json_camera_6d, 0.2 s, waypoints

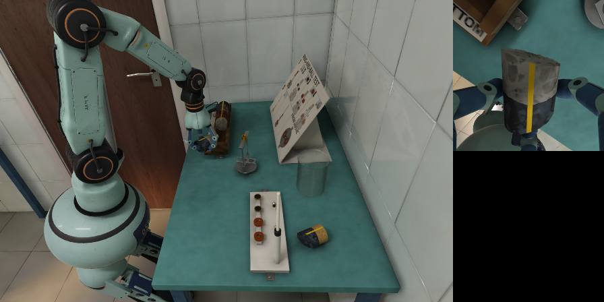R -88 -22 1057, 10 80 60, 14 58 -80, 41, tips 0 -33 146, 29 19 146, -16 10 142. Base. Camera 1545, -9 -79 -61
{"arm": {"position": [-0.088, -0.022, 1.057], "rotation": [0.985, -0.164, 0.059, 0.145, 0.582, -0.800], "gripper": 0.041, "thumb": [0.000, -0.033, 0.146], "index": [0.029, 0.019, 0.146], "middle": [-0.016, 0.010, 0.142]}, "base": [0.000, 0.000, 0.000]}

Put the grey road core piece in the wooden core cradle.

{"arm": {"position": [-0.058, -0.080, 1.126], "rotation": [0.801, -0.422, 0.425, 0.591, 0.448, -0.670], "gripper": 0.027, "thumb": [0.000, -0.014, 0.139], "index": [0.011, -0.004, 0.136], "middle": [-0.008, 0.005, 0.139]}, "base": [0.001, 0.001, 0.001]}
